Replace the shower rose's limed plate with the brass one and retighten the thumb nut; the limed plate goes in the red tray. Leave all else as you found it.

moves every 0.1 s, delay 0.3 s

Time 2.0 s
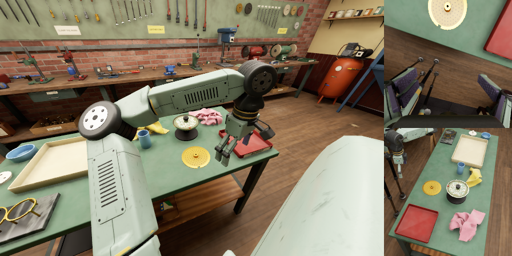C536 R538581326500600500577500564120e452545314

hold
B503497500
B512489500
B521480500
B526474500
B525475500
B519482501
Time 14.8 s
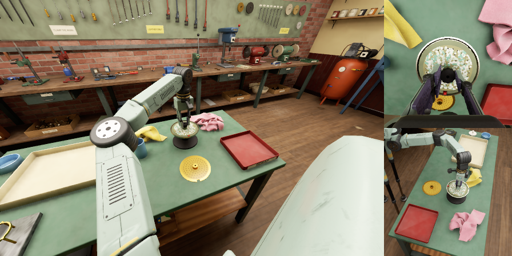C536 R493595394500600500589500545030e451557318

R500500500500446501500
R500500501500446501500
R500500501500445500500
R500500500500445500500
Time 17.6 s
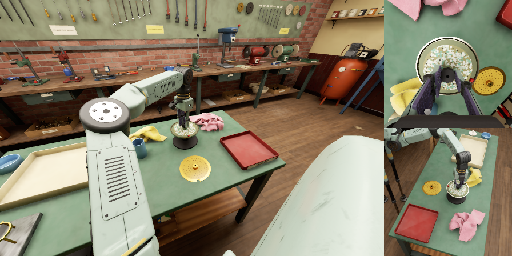C536 R493595394500600500571500429029e453541313

hold
hold
R500500499500504500500
R500500499500523500500
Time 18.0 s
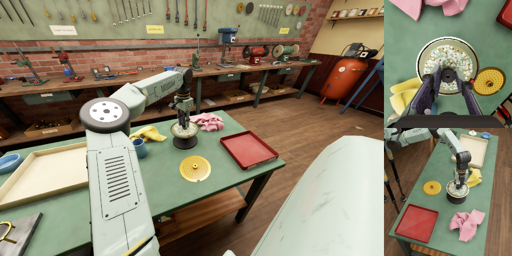C536 R493595394500600500571500429034e454541313

R500500500500544500500
R500500500500553500500
R499500500500555500500
R499500500500555500500
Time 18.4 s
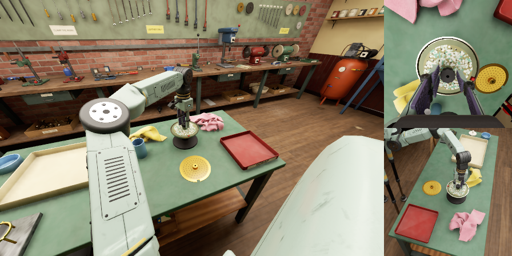C536 R493595394500600500559500419038e453542313

R500500500500556500500
R500501500500555500500
R500500501500556500500
R500500500500556500500
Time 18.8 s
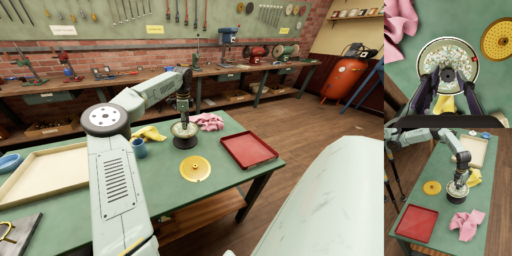C536 R493595394500600500481500402038e452545314

R500500500500555500500
R500500500500555500500
R500500500500555500500
R500500500500555500500
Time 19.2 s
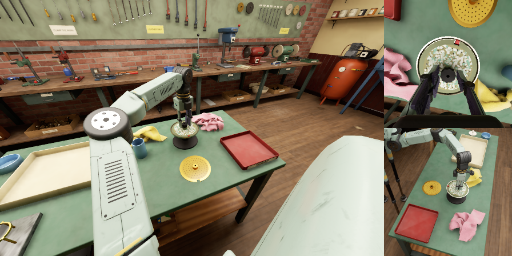C536 R493595394500600500414500448038e451549315

R500500501501556500500
R500501501500555500500
R500500500500555500500
R501500500500555500500
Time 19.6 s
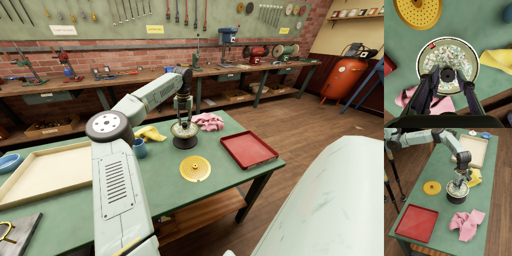C536 R493595394500600500404500529038e451551316

R501500500500556500500
R500500500500556500500
R500500500500555500500
R500500500500554500500
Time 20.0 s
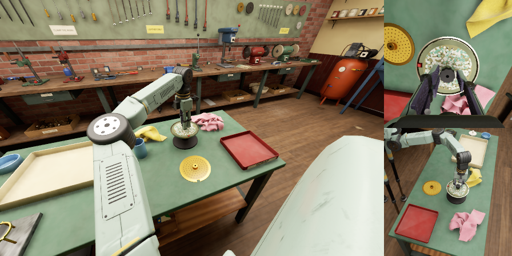C536 R493595394500600500457500590038e451554317

R501500500500554500500
R501500500500556500500
R500500500500552500500
R500500500500532500500
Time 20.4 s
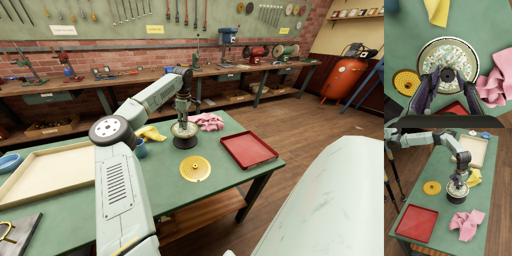C536 R493595394500600500538500593038e451555317

R500500500500511500500
hold
R500500500500500500481
hold
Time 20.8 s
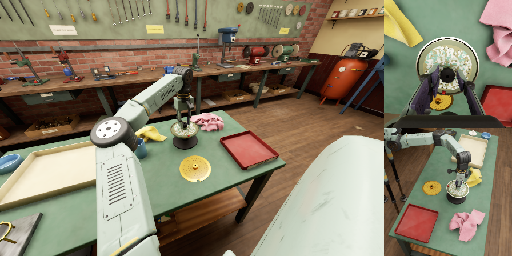C536 R493595394500600500589500546038e451557318

hold
hold
hold
hold
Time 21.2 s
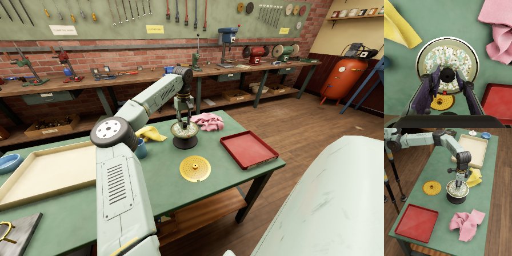C536 R493595394500600500589500545033e451557318

hold
hold
R501500500500496500500
R501500500500476500500
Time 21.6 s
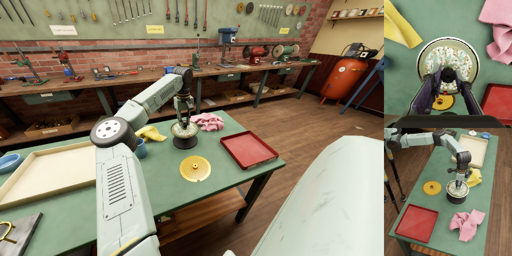C536 R493595394500600500589500545029e451557318

R501500500500456500500
R501500500500446500500
R501500500500444500500
R501500501500445500500
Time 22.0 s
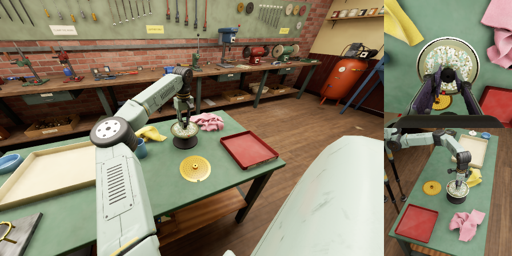C536 R493595394500600500582500558029e451556318

R501500501500444500500
R501500501500444500500
R500500501500445500500e501498500
R500500501500444500500
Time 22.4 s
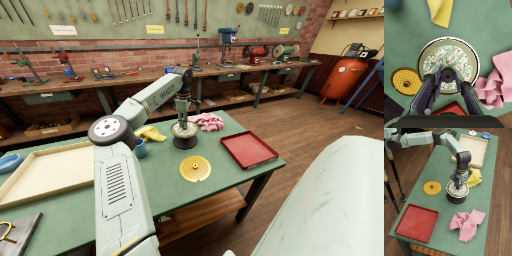C536 R493595394500600500514500599029e451555317

R500500501500443500500
R500500501500444500500
R500500501500445500500
R500500501500445500500
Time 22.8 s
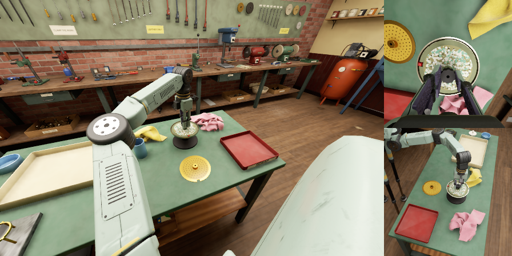C536 R493595394500600500435500576029e451553317

R500500501500443500500
R500500501500443500500
R500500501500444500500
R499500501500444500500
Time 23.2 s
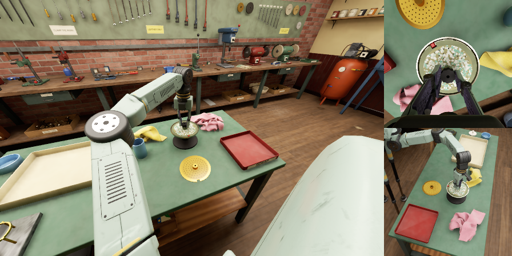C536 R493595394500600500400500504029e451551316

R499500501500443500500
R499500500500445500500
R500500500500445500500
R500500500500445500500
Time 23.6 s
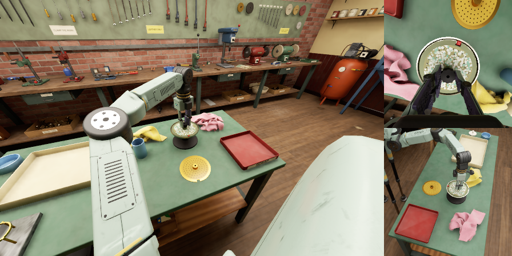C536 R493595394500600500431500428029e452548315

R500500500500445500500
R500500500500445500500
R500500500500449500500
R500500500500468500500
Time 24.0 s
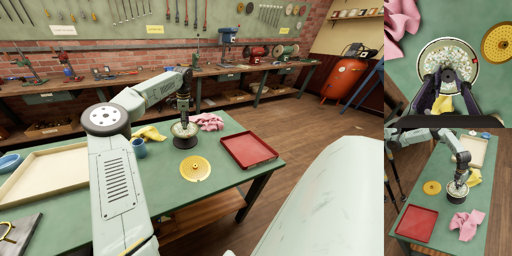C536 R493595394500600500508500400029e452544314

R500500500500488500500
hold
hold
R500500499500500500510
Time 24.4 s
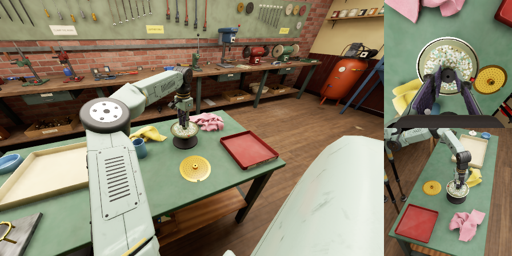C536 R493594394500600500569500428029e454541313

hold
R500500500
hold
R500500500500504500500
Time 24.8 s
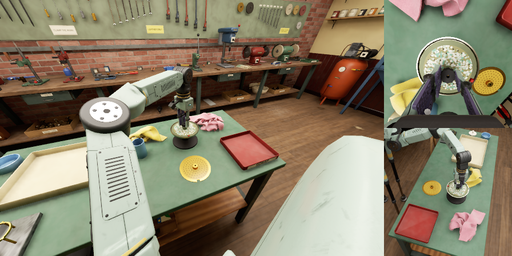C536 R493595394500600500571500429030e454541313

R500500500500522500500
R500500500500541500500
R500500500500549500500
R499501500500551500500
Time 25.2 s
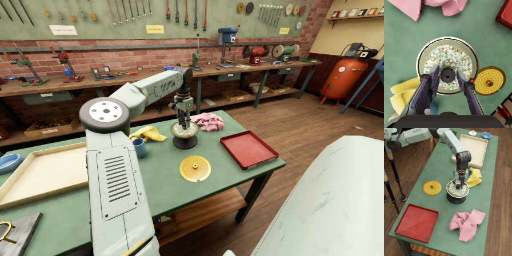C536 R493594394500600500569500428039e454541313

R499500500500552500500
R500500500500553500500
R500500500500551501500
R500500500500551500500
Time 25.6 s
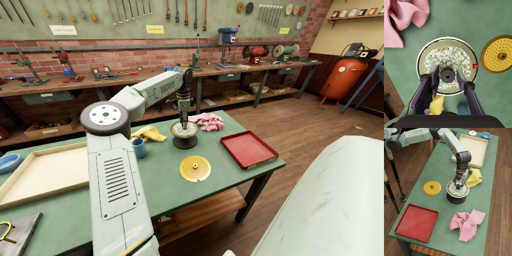C536 R493595394500600500508500400039e452544314

R500500500500551500500
R500501500500551500500
R500500501500552500500
R500500501500552500500
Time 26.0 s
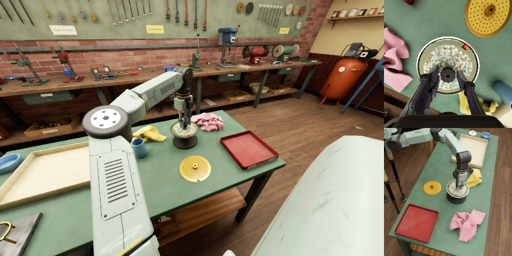C536 R493594394500600500434500425039e452547315

R499500500500551500500
R500500500500553500500
R500500500500552500500
R501501500500552500500
